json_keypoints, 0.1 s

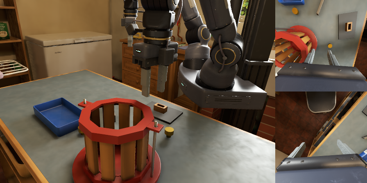R 444 -37 1022, 0 0 -100, 0 100 0, 110. L 359 483 985, 0 0 -100, -77 -64 0, 44. Base. Camera 402 954 1180, 0 -92 -40, -100 -1 3
{"right": {"points": [444.4, -37.3, 1142.2, 444.1, -102.5, 1022.3, 444.1, 27.5, 1022.1]}, "left": {"points": [359.1, 482.6, 1104.9, 334.9, 462.6, 984.8, 383.9, 503.6, 985.1]}, "base": [0.0, 0.0, 0.000]}

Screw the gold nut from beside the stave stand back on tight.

{"right": {"points": [444.2, -37.3, 1142.1, 444.0, -102.4, 1022.2, 444.1, 27.6, 1022.1]}, "left": {"points": [333.1, 473.8, 1061.6, 319.6, 444.6, 941.7, 346.5, 502.5, 941.6]}, "base": [0.0, -0.1, 0.000]}
